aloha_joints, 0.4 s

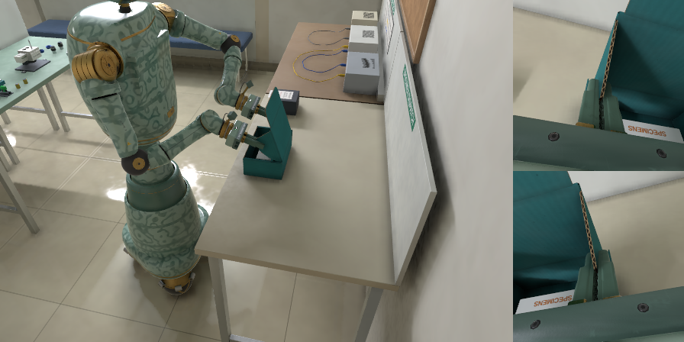R joints 21 18 -48 107 -14 -73 -98, 535 -99 146, 94 -1 -34, -1 -100 0, 2. L joints 67 31 -105 108 12 -95 -46, 538 111 145, 94 -1 -33, -1 -100 0, 2. Torso joints 380. Base. Camera 772 -1173 919, -18 75 -63, 98 22 -2
[1.165, 0.544, -1.824, 1.881, 0.209, -1.653, -0.798, 0.02, 0.372, 0.309, -0.845, 1.868, -0.237, -1.272, -1.713, 0.02, 0.380, 0.000, 0.000, 0.000]

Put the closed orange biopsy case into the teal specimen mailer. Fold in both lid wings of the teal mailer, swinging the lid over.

[1.002, 0.478, -1.888, 1.701, -0.139, -1.756, -0.581, 0.00, 0.289, 0.322, -0.935, 1.693, -0.811, -1.094, -1.333, 0.00, 0.380, 0.000, 0.000, 0.001]
